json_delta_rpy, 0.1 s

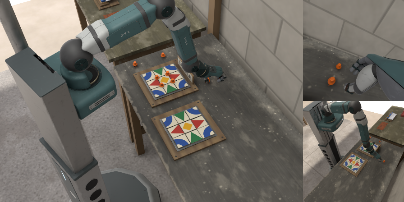R 633 -139 68, 20 20 -96, 81 -58 5, 38, tips 15 21 125, 24 74 126, 6 73 125. Base. Camera -341 -928 1340, 40 53 -75, 74 -67 -7

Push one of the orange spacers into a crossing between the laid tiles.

{"arm": {"position": {"x": 17.0, "y": 3.8, "z": -2.2}, "rotation": {"roll": 2.0, "pitch": 0.0, "yaw": -1.6}, "grip": 0.31, "thumb": {"thumb_x": 0.0, "thumb_y": 1.4, "thumb_z": 0.0}, "index": {"index_x": 0.0, "index_y": -3.1, "index_z": 0.0}, "middle": {"middle_x": 0.0, "middle_y": -1.8, "middle_z": 0.0}}}
